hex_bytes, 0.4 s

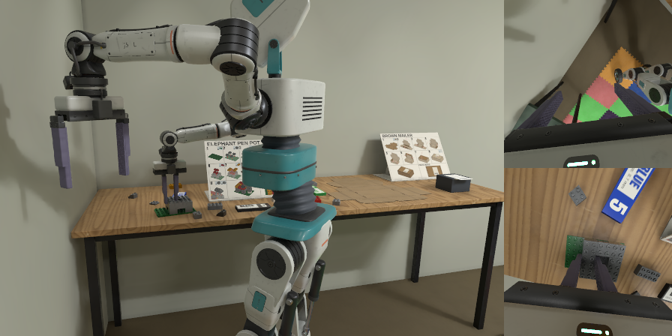R -337 424 1405, -1 100 2, 91 0 41, 31. L -329 165 726, 0 100 0, 51 0 86, 128. Base. Camera 1257, 0 20 98, 100 -1 0

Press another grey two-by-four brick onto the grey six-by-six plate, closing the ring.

8197FE75280B849801FFD800800800800800800000800800800
